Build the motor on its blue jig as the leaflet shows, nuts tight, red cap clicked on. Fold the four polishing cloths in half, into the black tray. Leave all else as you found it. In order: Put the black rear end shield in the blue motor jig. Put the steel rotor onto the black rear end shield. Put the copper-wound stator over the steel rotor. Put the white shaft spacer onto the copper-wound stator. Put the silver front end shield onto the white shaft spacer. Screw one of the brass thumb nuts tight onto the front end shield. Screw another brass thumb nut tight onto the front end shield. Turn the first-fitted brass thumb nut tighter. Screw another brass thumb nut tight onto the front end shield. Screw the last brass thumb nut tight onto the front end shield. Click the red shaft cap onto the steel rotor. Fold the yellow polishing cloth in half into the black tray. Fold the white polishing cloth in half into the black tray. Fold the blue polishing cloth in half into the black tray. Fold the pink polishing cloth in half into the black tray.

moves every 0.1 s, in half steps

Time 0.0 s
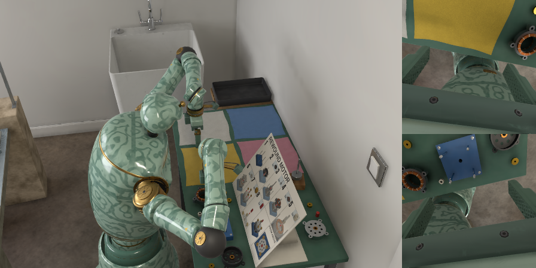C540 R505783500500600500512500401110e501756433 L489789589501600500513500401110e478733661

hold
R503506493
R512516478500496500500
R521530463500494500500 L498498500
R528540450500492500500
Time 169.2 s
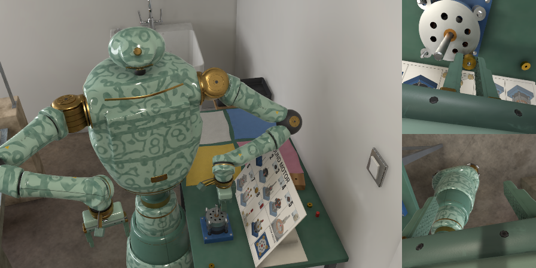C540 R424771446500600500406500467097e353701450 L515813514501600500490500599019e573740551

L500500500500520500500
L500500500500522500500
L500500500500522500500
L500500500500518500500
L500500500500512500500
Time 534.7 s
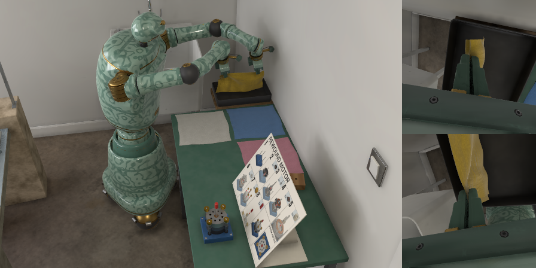C540 R525805738514593535512533407002e479752657 L569804746514593534512533406002e514757782

R492474541516500503500 L495474540516500503500
R492488541514500501500 L494486542514500503500
R493496537510500500500 L493496535510500502500
R495500526506500501500 L495500526506500501500
R497500514 L497502514504500501500
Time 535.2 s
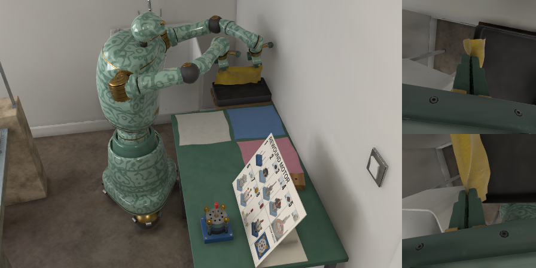C540 R524801747512589544512543410002e480754661 L567801756512589544511543410002e513754785

R499500504
hold
L498498500
hold
hold
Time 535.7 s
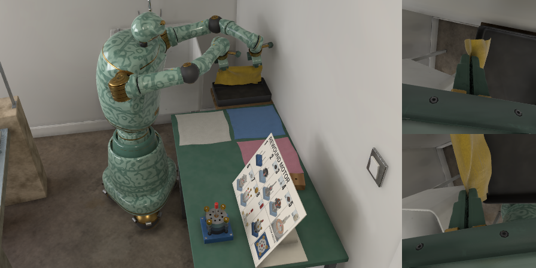C540 R524801748512589544512543411002e480754662 L567801756512589545511543411002e512754786

hold
hold
hold
hold
hold
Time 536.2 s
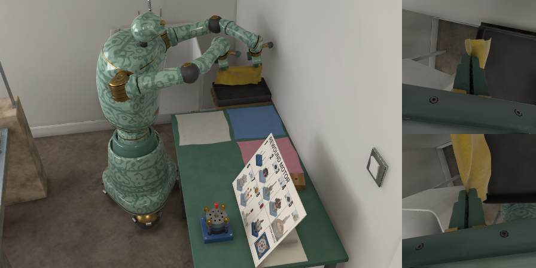C540 R524802748512589544512543411002e480754662 L567801756512589545511543411002e512754786

hold
hold
hold
hold
hold
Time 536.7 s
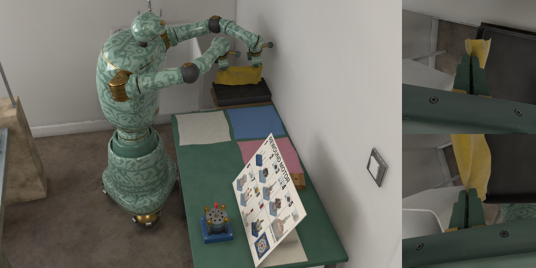C540 R524801748512589544512543411002e480754662 L567801756512589545511543411002e512754786

hold
R500506500e502510500 L500506500
R502514500e502518498 L502514500
R504522501 L504522501
R504526501 L504526499
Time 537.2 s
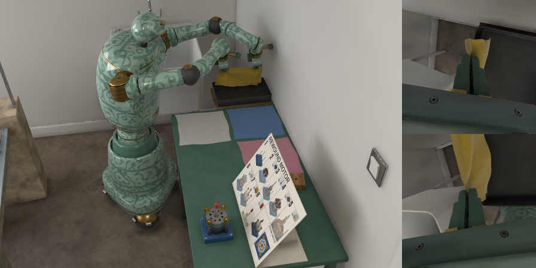C540 R525804748512589544512543411002e480757662 L568804756512589545511544411002e513756785

R503528496502500498500 L503528494
R502526490 L502526488502500498500
R501524482502500500500 L501524484
R502522480 L502522480
R502520478502500500500 L502520478
